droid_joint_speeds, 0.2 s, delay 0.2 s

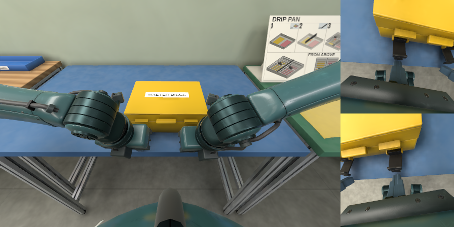R joints 112 33 -108 138 -106 69 -76, 344 -63 842, 37 15 -92, 12 -99 -12, 0. L joints 98 41 -95 139 72 -80 95, 348 88 843, 36 -15 -92, -12 -99 12, 0. Torso joints 249. Base. Head 0 42. Camera 113 0 1183, 74 0 -67, 0 -100 0

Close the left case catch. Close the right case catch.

[0.07, 0.03, 0.07, -0.07, 0.17, 0.01, -0.14, 1.00, 0.07, 0.01, 0.09, -0.06, 0.15, -0.03, -0.09, 1.00, 0.000, 0.000, 0.000, 0.00, 0.00, 0.00]
